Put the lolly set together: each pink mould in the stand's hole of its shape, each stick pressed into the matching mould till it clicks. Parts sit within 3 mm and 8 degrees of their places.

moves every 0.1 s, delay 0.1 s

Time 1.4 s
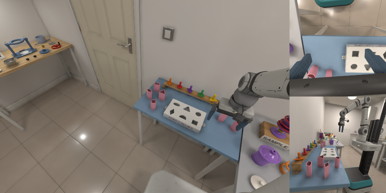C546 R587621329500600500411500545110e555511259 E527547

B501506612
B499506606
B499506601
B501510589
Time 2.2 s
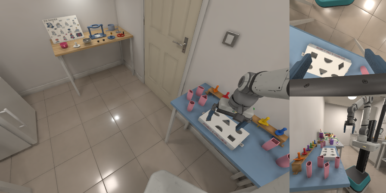C545 R587621330500600500410500544110e554511261 E527547

B502510527
R502499497 B507511513
R501499499 B517511496
B528510475
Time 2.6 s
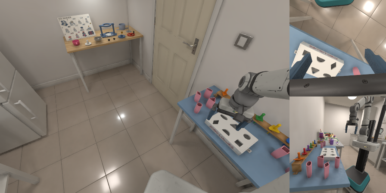C546 R588621330500600500411500545110e555511261 E527547

B537508456
R502501500 B542506442
B542505434
R501500500 B538504432
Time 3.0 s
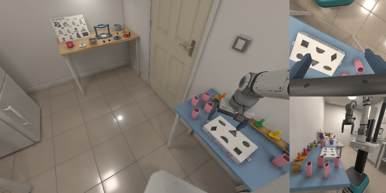C546 R588621329500600500411500545110e553511258 E527547

B529503435
B518502446
hold
hold
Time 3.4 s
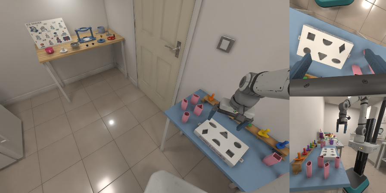C546 R588621329500600500411500545110e554511260 E527547

hold
R499500501
hold
hold
